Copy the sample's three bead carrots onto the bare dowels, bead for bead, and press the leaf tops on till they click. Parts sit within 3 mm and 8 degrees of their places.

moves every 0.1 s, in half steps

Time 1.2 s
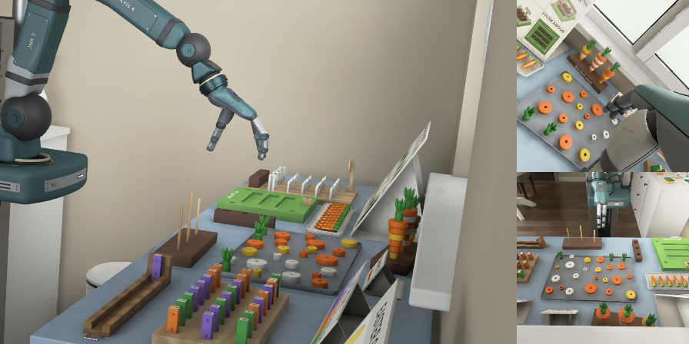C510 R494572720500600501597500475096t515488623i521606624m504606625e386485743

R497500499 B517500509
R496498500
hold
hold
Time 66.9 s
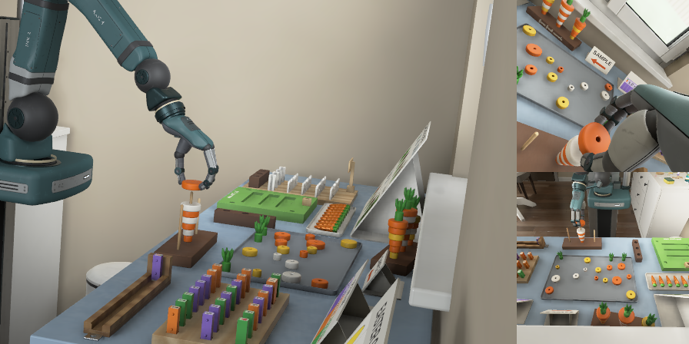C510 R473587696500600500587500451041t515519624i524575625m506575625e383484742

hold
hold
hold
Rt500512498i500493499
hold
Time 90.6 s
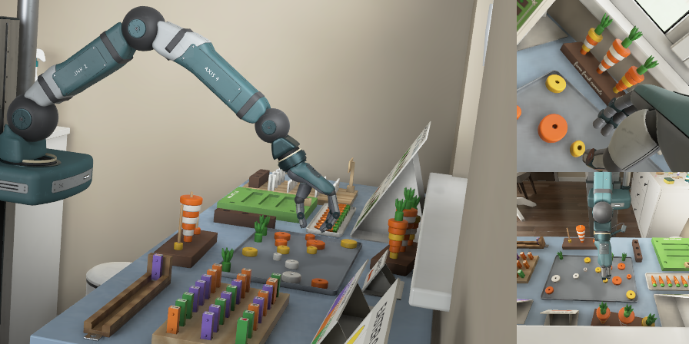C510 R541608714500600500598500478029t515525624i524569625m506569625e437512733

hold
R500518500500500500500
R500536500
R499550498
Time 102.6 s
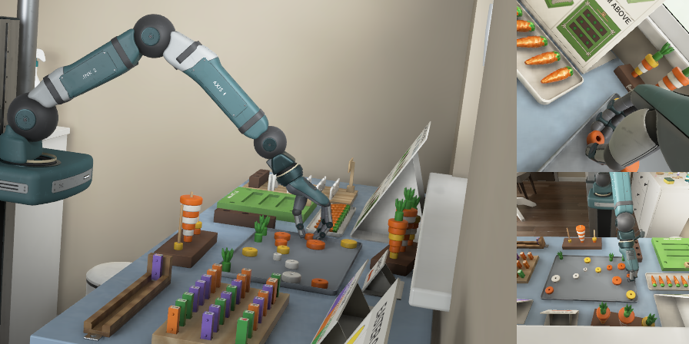C510 R541621741500600500600500495015t515532624i524562625m507563625e441515743

R458456463500508500500
R440456446500510500500
R428456436500512500500
R425458435500514500500
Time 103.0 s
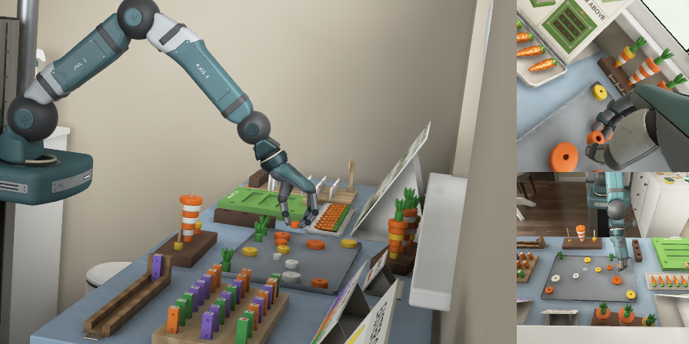C510 R530611731501600500599499488015t515532624i524562625m507562625e431505740

R425460433501516502500
R424460431501516502500
R423460429499516503500
R423460429499516503500
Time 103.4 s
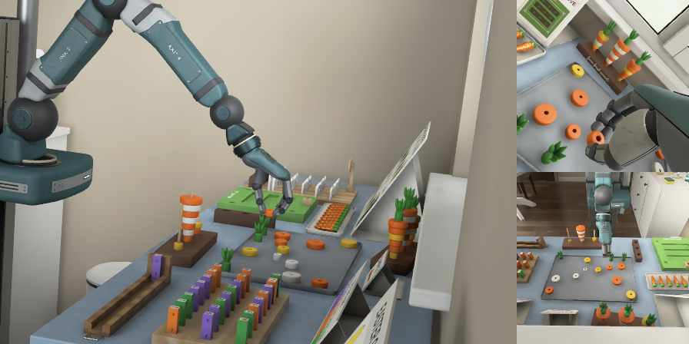C510 R514603718501600500597499477015t515532624i524562625m507562625e418495737

R426460430499516503500
R423460429500518500500
R423462429500520500500
R423462429501520502500
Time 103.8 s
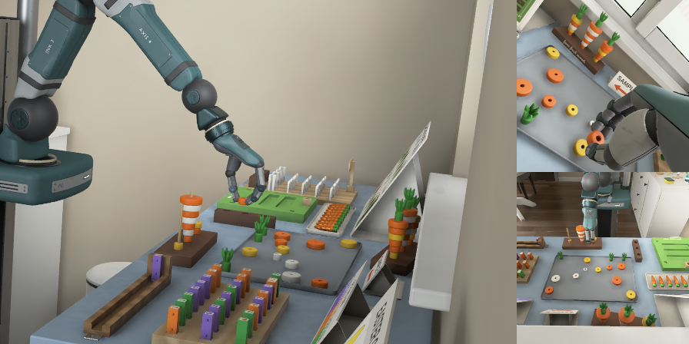C510 R498594704501600500593499464015t515532624i524562625m507562625e404489736

R423460429499520503500
R422460427499520503500
R420462426499522503500
R422468427501522502500
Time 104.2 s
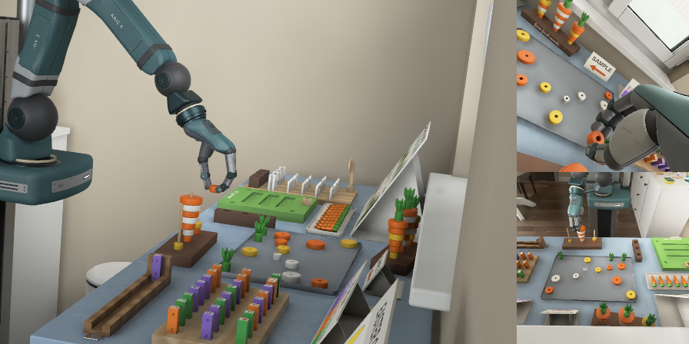C510 R485587693501600500588500453015t515532624i524562625m507562625e391485738

R426488430500522500500
R432510434498520501500
R454528453499514503500
R476536477
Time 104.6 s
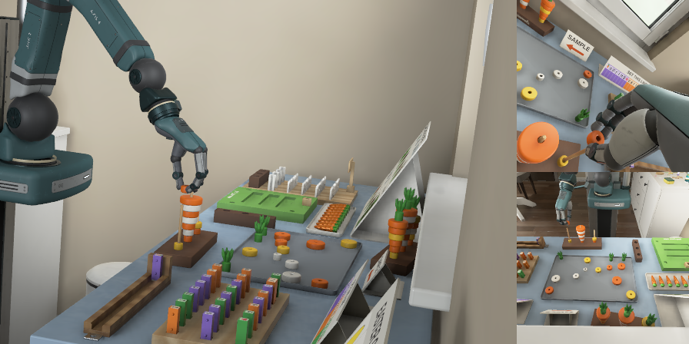C510 R471586680501600500580500440015t515532624i524562625m507562625e387485738

R492526490
hold
hold
hold
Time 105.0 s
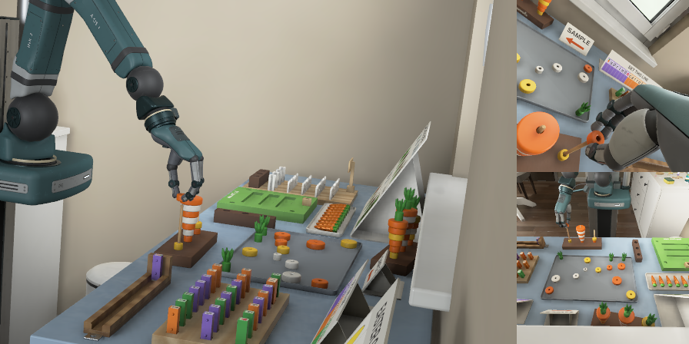C510 R469590679500600500579500439015t515532624i524562625m507562625e388485736

R500500500
R500502500
R502504499
R502506499
R500508500t499512496
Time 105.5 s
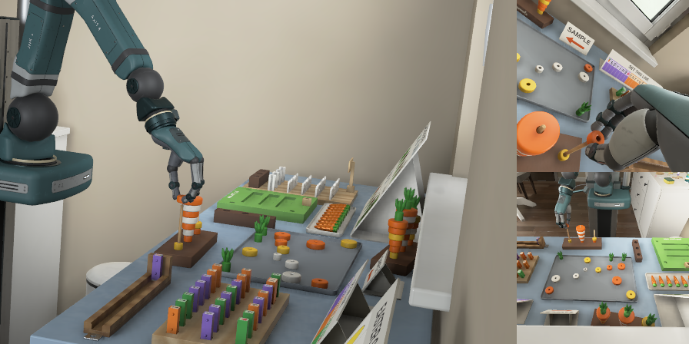C510 R469591678500600500579500439015t515532624i524562625m507562625e389485736

R500508500
R500508500
R500508500
R500508500
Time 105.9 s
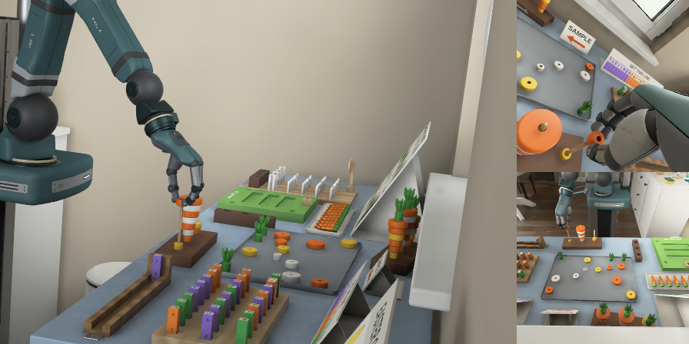C510 R469593678500600500579500439015t514532624i524562625m507563625e390485735

hold
R500502500t502512497i499495499
hold
hold
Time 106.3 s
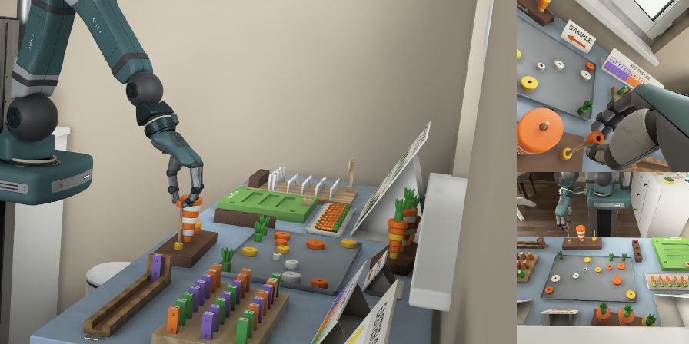C510 R469593679500600500579500439015t515532624i524562625m507563625e390485735

R500522500
R500546500
R500566500
R500572500
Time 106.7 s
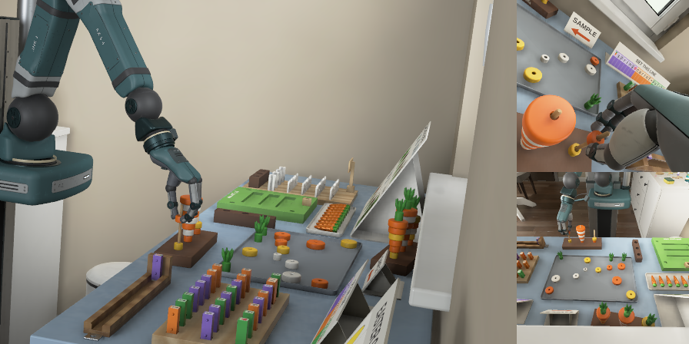C510 R469603679499600500579500439015t515532624i524562626m507563625e395487731

R500564500
R500548500
R498526501
hold
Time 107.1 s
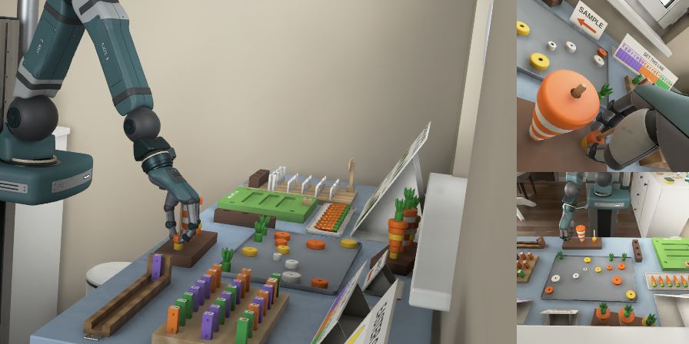C510 R469612679499600500579500439015t515532624i524562626m507563625e401490726

hold
R500500500
Rt500508497i499495498m499495498
R500502500t500503499i500498499m500498499
R500504500t500499500i500501500m500501500
Rt500497500i500504500m501504500
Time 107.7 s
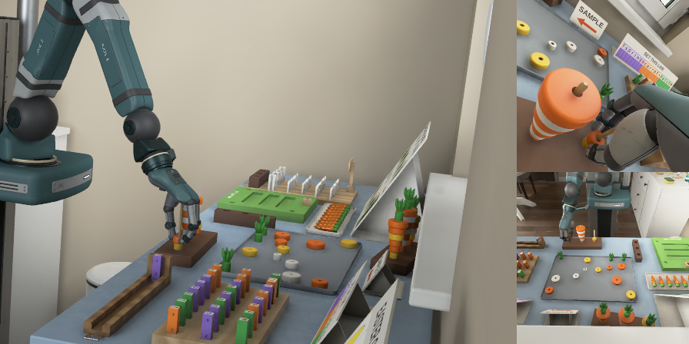C510 R469612679500600500579500439017t515531624i524563625m507563625e401490726

R500496500t500495500i500506500m500505500
R500476500t500491500i500509500m500509500
R500452500t500493500i500506500m500506500
R500422500m500503500
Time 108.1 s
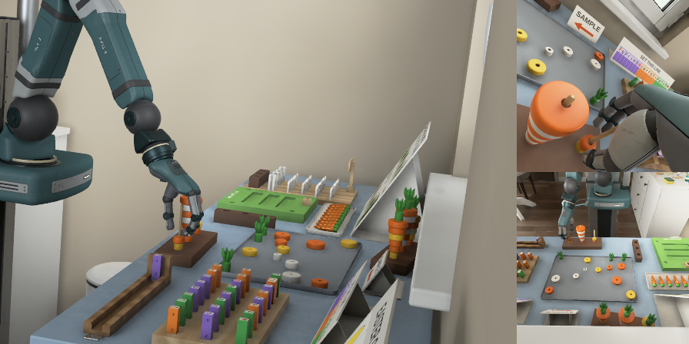C510 R469608679500600500579500439032t515524624i524571625m507571625e398489728

R502404499
R509398501500500500500
R522410502500496500500
R557452504500492500500
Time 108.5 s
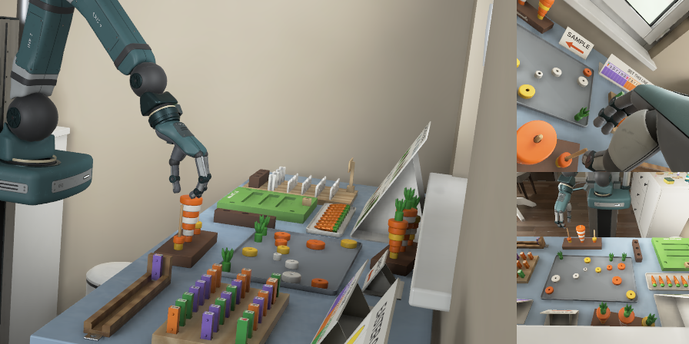C510 R472586679500600499580500441034t515522624i524572625m507571625e388485737

R588498505500488500500
R604530507500486500500
R604538509500486500500
R602540510500488500500
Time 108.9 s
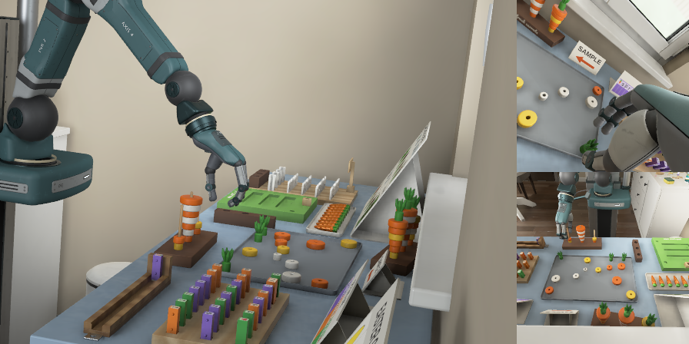C510 R493592680499600500586501449034t515522624i524572625m507571625e402489730

R604542509499488498500
R602544510499490498500
R602542510499490498500
R600544508499492498500
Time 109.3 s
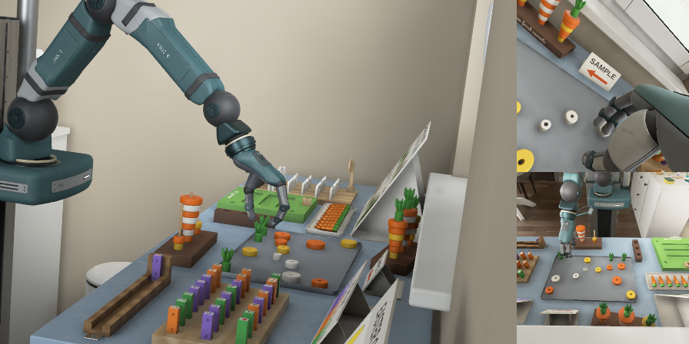C510 R514600681499600500590501456034t515522624i524572625m507571625e418499724

R595544508499492498500
R576540507499494498500
R552532506499496498500
R525520503
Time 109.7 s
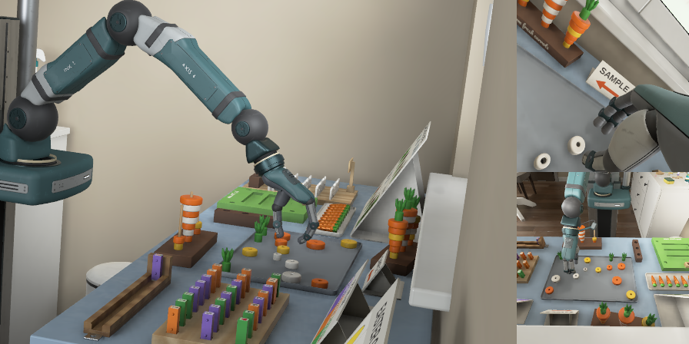C510 R528608682499600500591501459034t515522624i524572625m507571625e431509721

hold
hold
hold
R503518501
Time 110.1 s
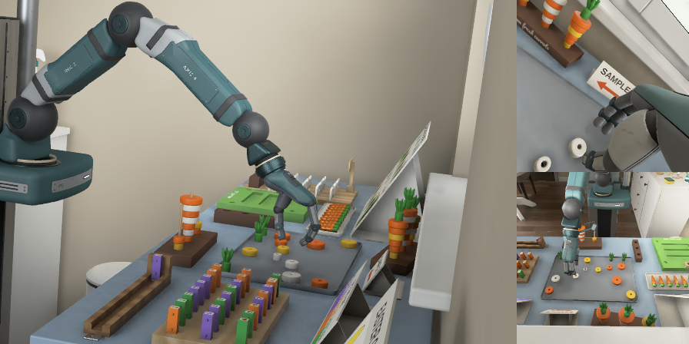C510 R528608682500600500591500459034t515522624i524572625m507571625e431510721

R503536501
R503548501
R500548500
R500542500
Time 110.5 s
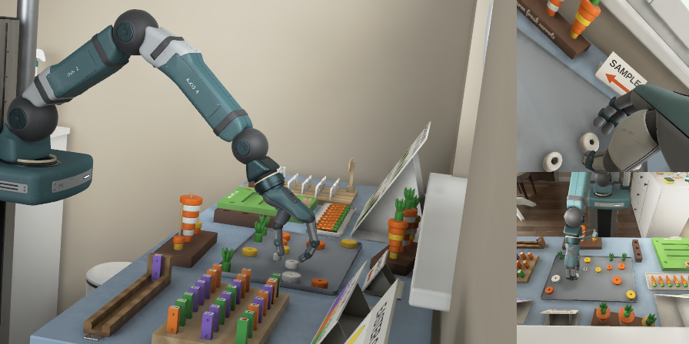C510 R528618682500600500591500459034t515522624i524572625m507571625e435514720

R500530500
R500514500
hold
R500500500
hold
Rt500504500i500495500m500495500
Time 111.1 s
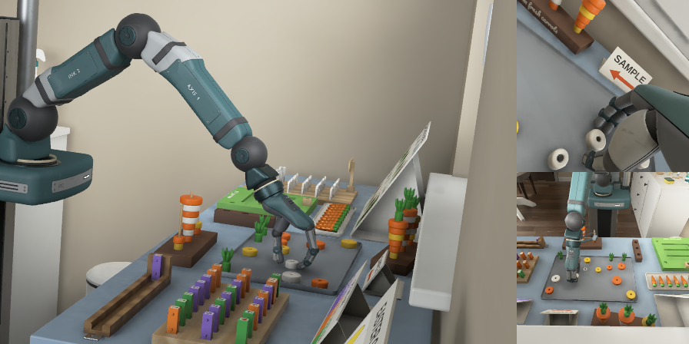C510 R529621682500600500591500459034t515522624i524572625m507571625e436516719

hold
Rt500504500m500495500
Rt500503500i499495500m500495500
Rt500503500i500495500m500495500
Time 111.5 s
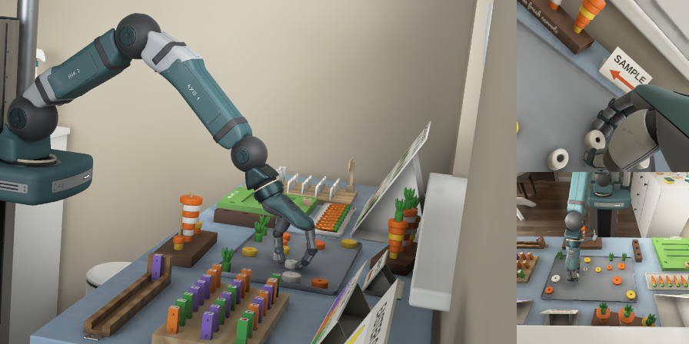C510 R529621682500600500591500459025t515526624i524567625m507566625e436516719

Rt500499500i499500500m500499500
Rt501505499i500500499m499499499
Rt501510498i499498499m499497498
Rt501513497i499495499m499495498
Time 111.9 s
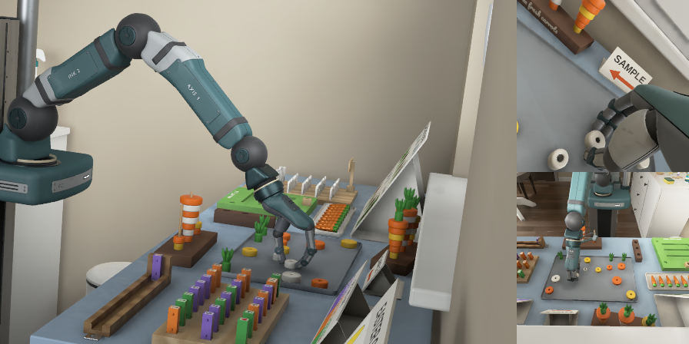C510 R529621682500600500591500459023t515527624i524565625m506565625e436516719

Ri499495499m500494498
Rt500509498i500495499
Rt500507498
hold
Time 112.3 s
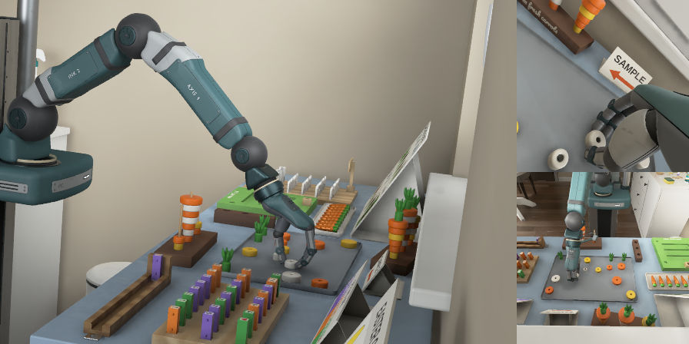C510 R529621682500600500591500459021t515528624i524564625m506565625e436516719

R498496501i499496499
R493476505i499497499m500496498
R483456511
R456444526500498500500
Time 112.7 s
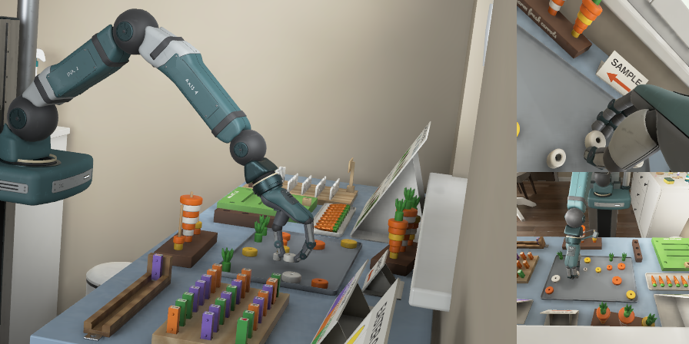C510 R528618683500600500591500459021t515528624i524564625m506564625e434512720

R432442539
R414446550500498500500
R410454554t500510498i499496499m500495499
R408458555501496502500t500511498i499495499m500494499
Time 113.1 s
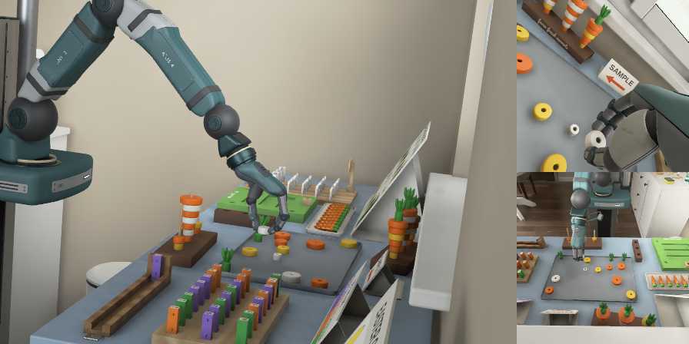C510 R511605692501600500592499460021t515528624i524564625m506565625e419498728

R408458555t500512497m500494498
R406458556501496502500
R406460556501496502500
R408464555501496502500
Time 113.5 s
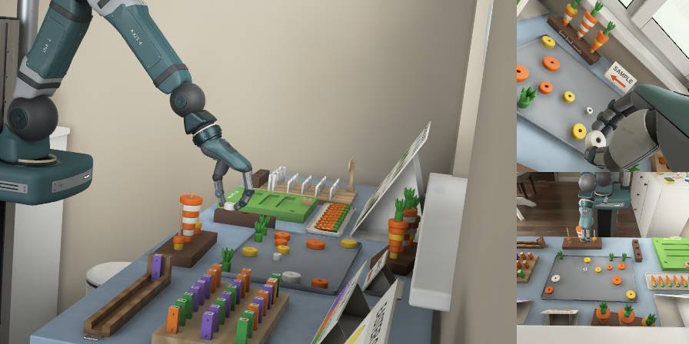C510 R492597704501600499593499463021t515528624i523564625m507565625e400488736

R413470553501496502500
R431486542
R455502528501498504500
R480508514
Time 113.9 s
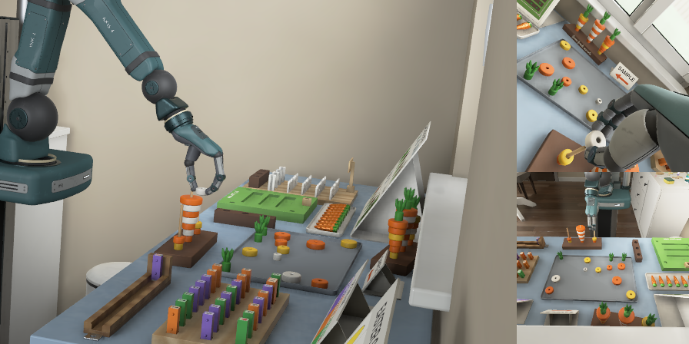C510 R477593712501600500594499465021t515528624i523564625m507565625e386484743

Rt501507498i500496499m500495498
hold
hold
R500502500i499497499m499496499
R501504502
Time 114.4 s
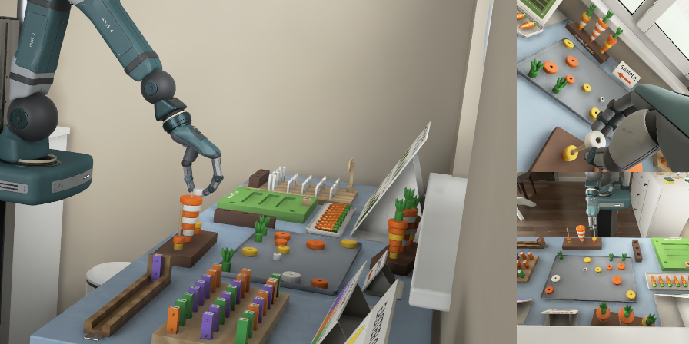C510 R476594713500600500594500465021t515528624i524563625m507565625e385484743

R503504501
R502506499
R500508500
R500508500
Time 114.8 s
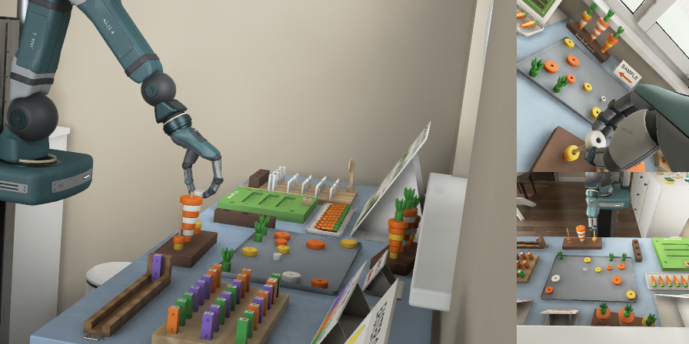C510 R477595713499600500594501465021t515528624i523564625m506565625e387484742

R500508500
R500508500
R500506500
hold
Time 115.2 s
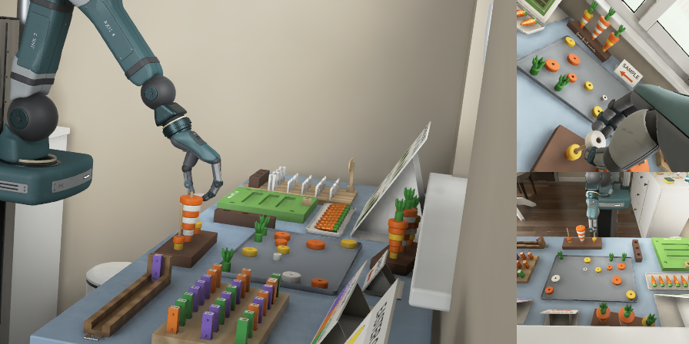C510 R477597713500600500594501465021t515528624i523564625m506565625e388484742

hold
R500500500
hold
R500514500
R500536500
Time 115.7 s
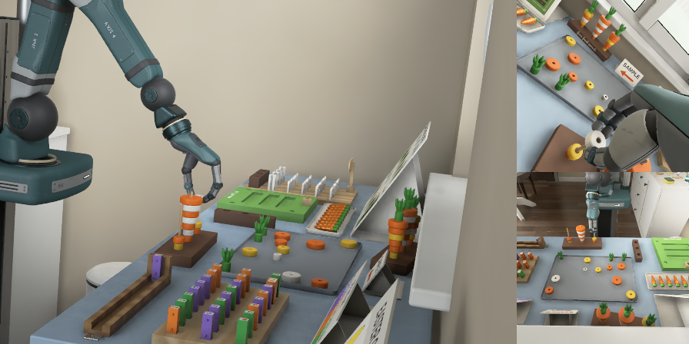C510 R477598713500600500594500465021t515528624i523564625m506565625e388485742

R500552500
R500554500
R498540501499500498500
R498520501
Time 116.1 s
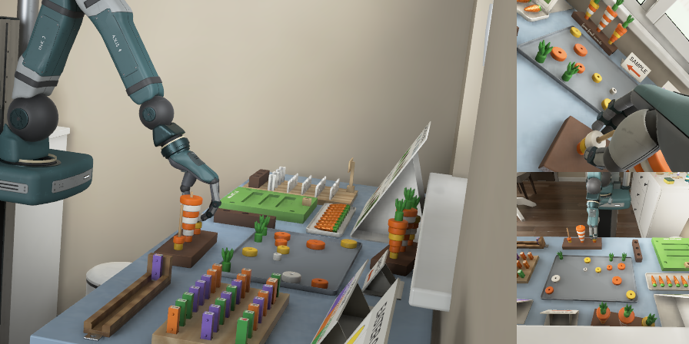C510 R477608713500600500594500465021t515528624i523564625m506565625e397486739

hold
hold
hold
R500502500t500504499i500498499m500498499
R500504500t500499500i500499500m500499500
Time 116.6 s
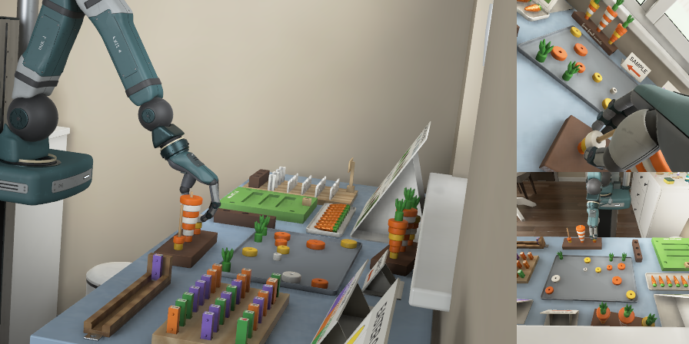C510 R477609713500600500594500465022t515527624i524564625m506565625e397487738

Rt500498500i500502500m500502500
R500498500t500497500i500503500m500503500
R500478500i500503500
R500456500t500499500i500503500m500503500
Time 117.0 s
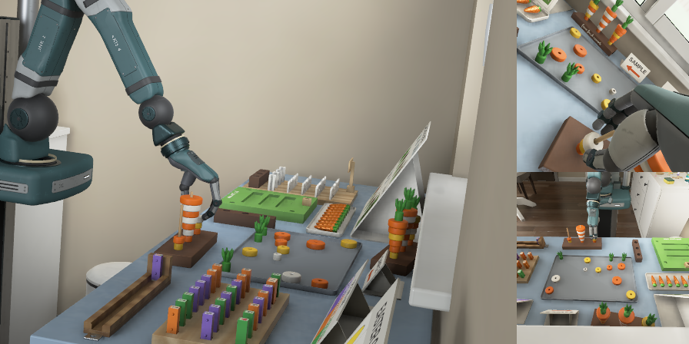C510 R477606713500600500594500465028t515524624i524567625m506568625e396486739

R500428500
R504412500i500502500
R520418507501496502500
R539442517501492502500
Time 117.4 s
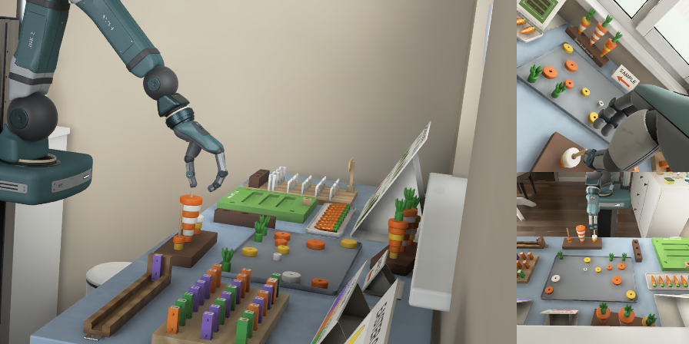C510 R479590714500600500594500467030t515524624i524569625m506569625e385484743

R563486529500488500500
R578520536500486500500
R586540539500486500500
R586546539500486500500
